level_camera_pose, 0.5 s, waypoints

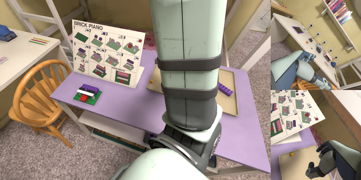R 136 400 448, 0 100 9, -10 -9 99, 23, tips 13 14 90, 14 64 91, 5 36 62, -8 34 56. L -506 333 38, -16 -9 98, 94 -31 12, 81, tips 13 10 103, 18 -89 104, 3 -89 105, -11 -90 102. Base. Head -47 53. Camera 590, 0 80 60, 100 0 0
R534600362500600509490491599023t500500500i500500500m500500500r500500500 L374583259484491598594469512081t500500500i500500500m500500500r500500500 B500500500 E500500

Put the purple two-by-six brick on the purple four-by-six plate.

R584601361504600506542493591023 L374583260484491598594469512081 E501500
